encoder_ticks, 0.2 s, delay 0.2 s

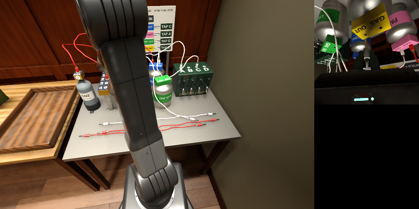R joints -26 25 96 -48 42 83, 612 100 285, 59 -26 -77, 41 91 0, 14. Torso joints 403. Base. Head -2 45. Camera -88 -3 697, 71 -3 -71, -4 -100 0
1750,2336,3136,1501,2524,2991,14,403,0,0,2048,2020,2560

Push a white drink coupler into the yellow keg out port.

1755,2349,3144,1483,2507,3010,0,403,0,0,2048,2020,2560
